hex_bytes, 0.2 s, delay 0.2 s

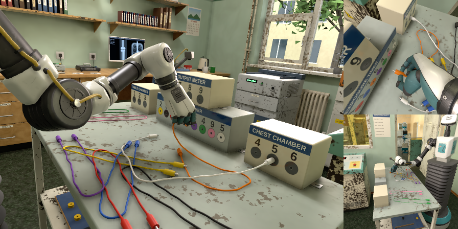R 55 227 738, 6 80 59, 64 42 -64, 0, tips 17 36 105, 18 57 107, 7 45 63, -10 43 56, -22 42 51. Base. Camera 1109, 2 27 96, 100 -8 0

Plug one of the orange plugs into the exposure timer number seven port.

8037FE8067FB7F9801FFF800800800800800800800800800800800800800800800942A15786
